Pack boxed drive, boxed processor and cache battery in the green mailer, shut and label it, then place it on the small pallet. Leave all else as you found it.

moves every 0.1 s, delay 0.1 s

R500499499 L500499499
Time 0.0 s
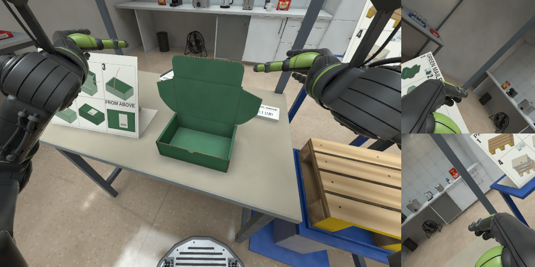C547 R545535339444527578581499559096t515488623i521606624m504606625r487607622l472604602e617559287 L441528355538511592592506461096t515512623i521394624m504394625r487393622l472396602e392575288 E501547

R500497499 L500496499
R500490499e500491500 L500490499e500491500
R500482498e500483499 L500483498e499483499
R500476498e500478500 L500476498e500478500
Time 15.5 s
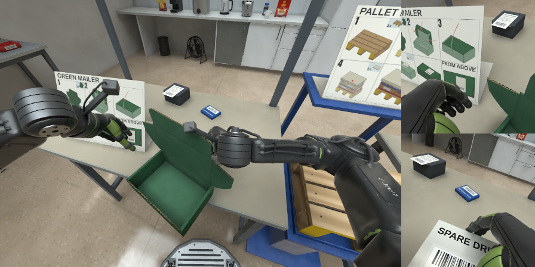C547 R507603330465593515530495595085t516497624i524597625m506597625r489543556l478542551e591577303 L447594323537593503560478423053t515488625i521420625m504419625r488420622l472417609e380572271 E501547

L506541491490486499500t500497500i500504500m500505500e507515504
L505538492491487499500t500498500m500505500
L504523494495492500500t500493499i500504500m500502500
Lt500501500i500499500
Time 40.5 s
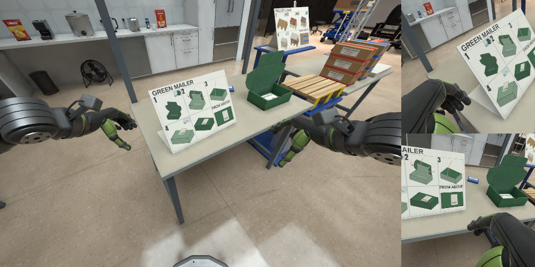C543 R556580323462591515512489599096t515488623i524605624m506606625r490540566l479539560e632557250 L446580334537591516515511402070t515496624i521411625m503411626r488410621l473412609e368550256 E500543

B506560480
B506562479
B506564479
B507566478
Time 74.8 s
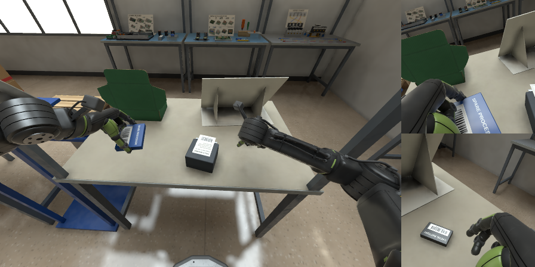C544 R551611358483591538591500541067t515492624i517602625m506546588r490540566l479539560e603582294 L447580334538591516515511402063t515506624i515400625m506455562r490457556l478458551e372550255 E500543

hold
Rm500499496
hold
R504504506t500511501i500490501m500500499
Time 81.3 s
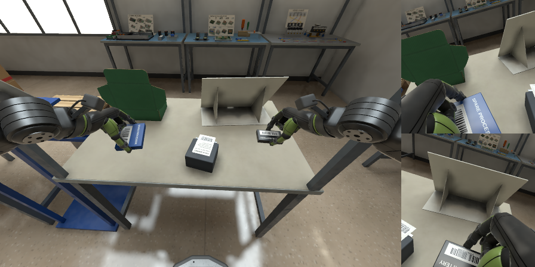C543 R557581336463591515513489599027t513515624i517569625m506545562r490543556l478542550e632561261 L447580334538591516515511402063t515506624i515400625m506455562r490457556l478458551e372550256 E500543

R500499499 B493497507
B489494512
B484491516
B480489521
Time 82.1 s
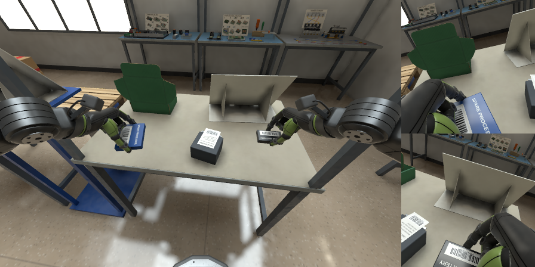C544 R557581336463592515513489599027t513515624i517569625m506545562r490543556l478542551e633561260 L447580334538591516515511402063t515506624i515400625m506455562r490457556l478458551e372550251 E500543

B460479542
B457476545
B454474549
B451473552
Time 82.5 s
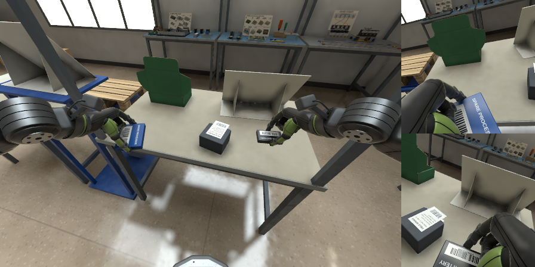C544 R557581336463592515513489599027t513515624i517569625m506545562r490543556l478542550e633561261 L447580334538591516515511402063t515506624i515400625m506455562r490457556l478458551e373550250 E500543

B449471555
B446469557
B444468560
Lt502471502 B442467562
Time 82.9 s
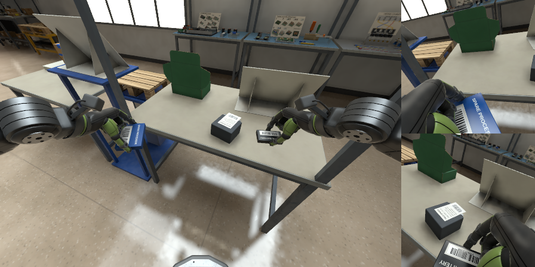C544 R557581336463592515513489599027t513515624i517569625m506545562r490543556l478542550e633561261 L447580334538591516515511402063t515506624i515400625m506455562r490457556l478458551e373550249 E500543

B440466564
B439465565
Rt503527494 B438464567
B437463568
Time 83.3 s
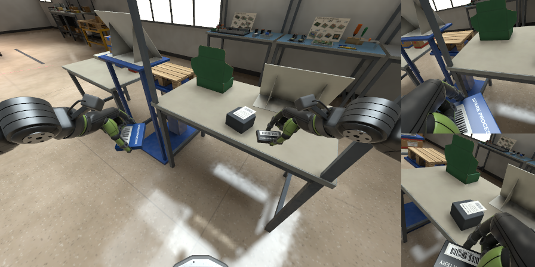C543 R557581336463592515513489599027t512515624i517568625m506545562r490543556l478542551e633561261 L447580334538591516515511402063t515506624i515401625m506455562r490457556l478458551e372550256 E500543

B437463568
B437463568
B437463568
B437463568
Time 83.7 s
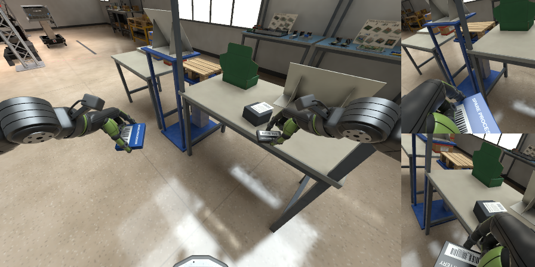C543 R557581336463592515513489599027t512515624i517569625m506545562r490543556l478542550e633561261 L447580334538591516515511402063t515506624i515401625m506455562r490457556l478458551e373550249 E500543

B437464567
B438464566
B440465565
B441466564
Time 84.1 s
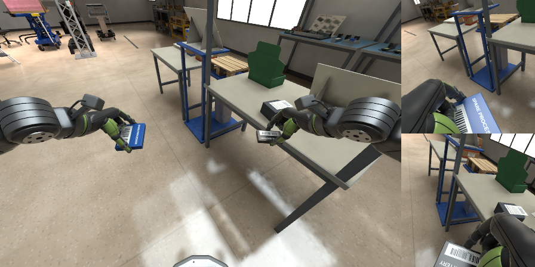C543 R557581336463592515513489599027t512515624i517569625m506545562r490543556l478542550e632561262 L447580334538591516515512402063t515506624i515401625m506455562r490457556l478458551e372550256 E500543

B443467562
B445469559
B447470556
B450472553
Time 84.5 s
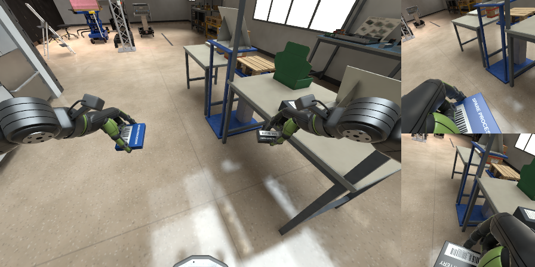C543 R557581336463592515513489599027t512515624i517569625m506545562r490543556l478542550e633561261 L447580334538591516515511402063t515506624i515401625m506455562r490457556l478458551e372550250 E500543

B453474550
B455475547
B458477544
B462479540
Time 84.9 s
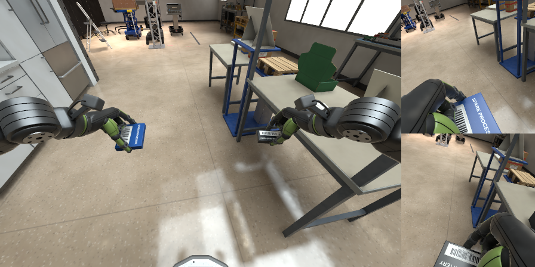C543 R557581336463592515513489599027t512515624i517568625m506545562r490543556l478542550e633561262 L447580334538591516515511402063t515506624i515401625m506455562r490457556l478458551e372550252 E500543

Rt505527494 B466481536
B470484532
B474486528
B478488524
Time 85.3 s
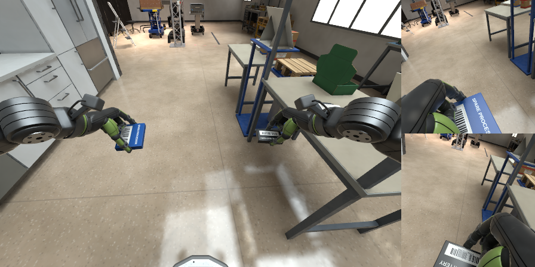C543 R556581336463591516513489599027t512515624i517568625m506545562r490543556l478542551e632561262 L447580334537591516515512402063t515506624i515401625m506455562r490457556l478458551e372550254 E500543

B482491519
B486493514
B491495510
B495498505
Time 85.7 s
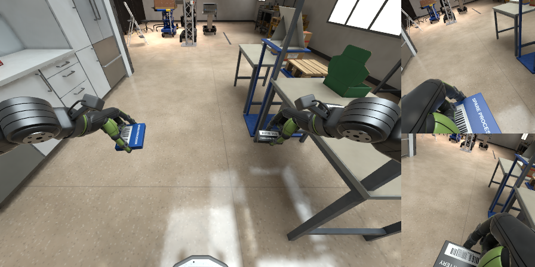C543 R557581337463591516513489598027t512515624i517568625m506545562r490543556l478542550e632561262 L447580335537591516515512402063t515506624i515401625m506455562r490457556l478458551e371550257 E500543

Lt500471502 B498499502
B497497501
B494494503
B491491505
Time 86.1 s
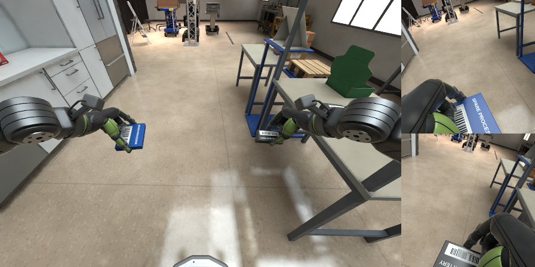C544 R557581336463592515513489599027t512515624i517568625m506545562r490543556l478542550e633561260 L447580334538591516515511402063t515506624i515401626m506455562r490457556l478458551e372550254 E500543

B488487506
B484484507
B481482509
B478479511
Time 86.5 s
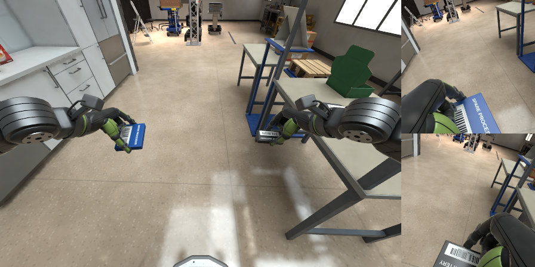C544 R557581336463592515513489599027t512515624i517568625m506545562r490543556l478542550e633561260 L447580334538591516515511402063t515506624i515401626m506455562r490457556l478458551e373550254 E500543

B476475513
B473472514
B470470515
B467468516
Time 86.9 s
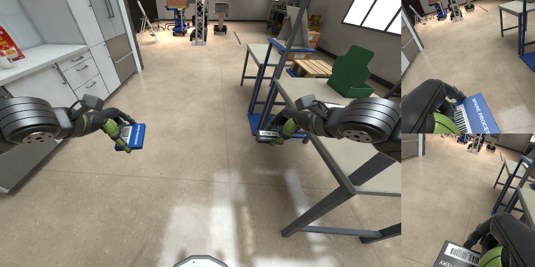C544 R557581336463592515513489599027t512515624i517568625m506545562r490543556l478542550e634561260 L447580334538591516515511402063t515506624i515401626m506455562r490457556l478458551e373550253 E500543

B465465517
B463463518
B461460520
B459458521
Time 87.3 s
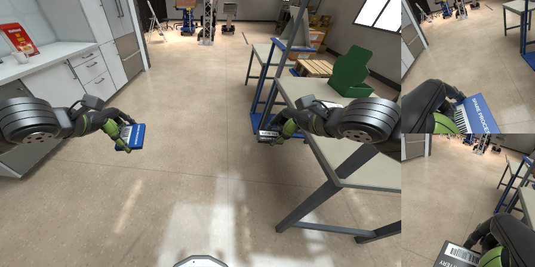C543 R557581336463592515513489599027t512515624i517568625m506545562r490543556l478542551e634561260 L447580334538591516515511402063t515506624i515401626m506455562r490457556l478458551e374550252 E500543

B457456522
B455455522
B454453523
B453451524
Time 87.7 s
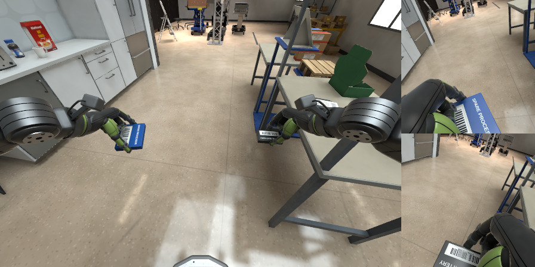C544 R557581336463592515513489599027t512515624i517568625m506545562r490543556l478542550e634561260 L447580334538591516515511402063t515506624i515401626m506455562r490457556l478458551e374550252 E500543

B452450525
B450449525
B449448526
B449448526
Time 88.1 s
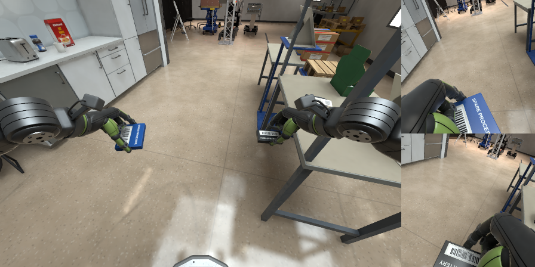C544 R557581336463592515513489599027t512515624i517568625m506545562r490543556l478542551e635561260 L447580334538591516515511402063t515506624i515401626m506455562r490457556l478458551e374550251 E500543

B448447526
Lt502470502 B448447526
B448447527
B449447526
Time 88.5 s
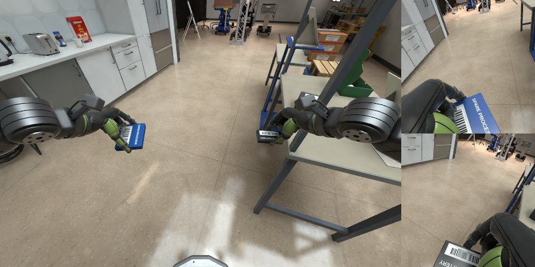C543 R557581336463592515513489599027t512515624i517568625m506545562r490543556l478542550e634561260 L447580334538591516515511402063t515506624i515401626m506455562r490457556l478458551e374550252 E500543

B449447526
B449448526
B449448525
B451449525
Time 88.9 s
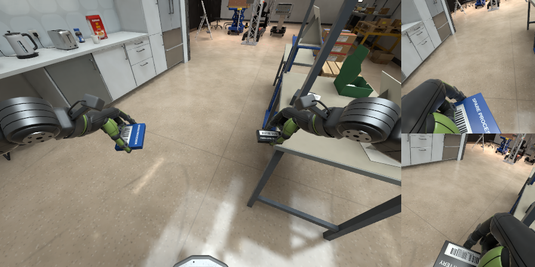C543 R557581336463591515513489599027t512515624i517568625m506545562r490543556l478542551e634561260 L447580334538591516515511402063t515506624i515401626m506455562r490457556l478458551e374550252 E500543

B452451525
B453452524
B454453523
B456455522
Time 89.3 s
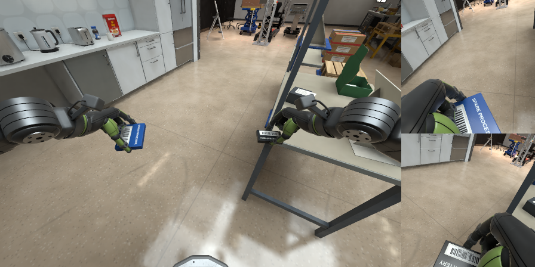C543 R557581336463591515513489599027t512515624i517568625m506545562r490543556l478542550e634561260 L447580334538591516515511402063t515506624i515401626m506455562r490457556l478458551e374550252 E500543

B458457521
B459459520
B461461519
B464464518
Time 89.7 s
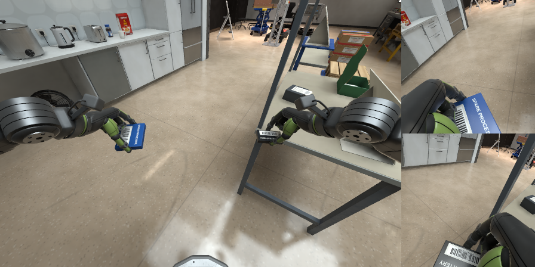C543 R557581336463591515513489599027t512515624i517568625m506545562r490543556l478542550e633561260 L447580334537591516515511402063t515506624i515401626m506455562r490457556l478458551e373550253 E500543

B466466517
B468468516
B471471515
B474474513
